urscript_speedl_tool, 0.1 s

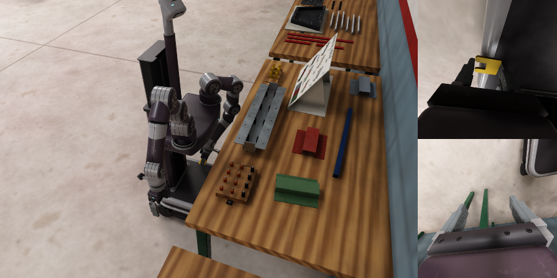R -229 1087 762, 0 100 -1, 36 1 93, 94. L -74 1590 1481, -25 97 9, -36 -1 -93, 55. Base. Camera 1855, -2 68 73, 100 2 0

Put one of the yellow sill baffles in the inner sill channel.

speedl(in_tool([-0.004, -0.002, 0.002, 0.00, 0.00, 0.00]), a=5) # right
rq_move(0) # right
speedl(in_tool([0.029, -0.020, -0.003, 0.00, 0.00, 0.00]), a=5) # left
rq_move(110) # left
set_base([0.000, 0.000, 0.00])
